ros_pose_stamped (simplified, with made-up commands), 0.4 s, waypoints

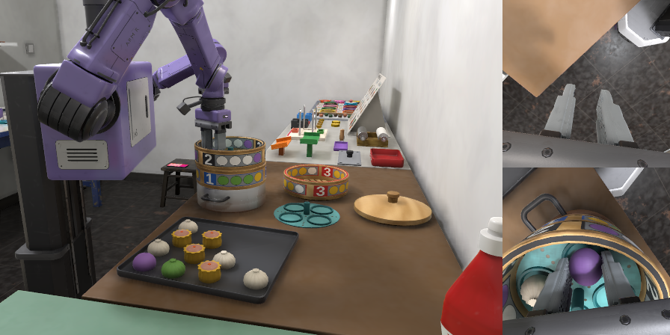R 302 84 1034, 0 0 -100, -73 68 0, 38. L 277 418 1091, 0 0 -100, -92 -40 0, 29. Base. Camera 396 -1025 1303, 1 96 -27, 100 -1 0
right_pose: {position: {x: 0.3018, y: 0.0838, z: 1.0341}, orientation: {x: -0.398, y: 0.917, z: -0.001, w: 0.001}}
right_gripper: {position: 0.0376}
left_pose: {position: {x: 0.2774, y: 0.4185, z: 1.0915}, orientation: {x: 0.835, y: -0.550, z: 0.002, w: 0.001}}
left_gripper: {position: 0.0289}
base: {forward: 0.0000, left: 0.0000, turn_left: 0.000}

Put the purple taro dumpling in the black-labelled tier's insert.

right_pose: {position: {x: 0.3019, y: 0.0836, z: 1.0329}, orientation: {x: -0.398, y: 0.917, z: -0.001, w: 0.001}}
right_gripper: {position: 0.0506}
left_pose: {position: {x: 0.2773, y: 0.4183, z: 1.0915}, orientation: {x: 0.835, y: -0.550, z: 0.002, w: 0.000}}
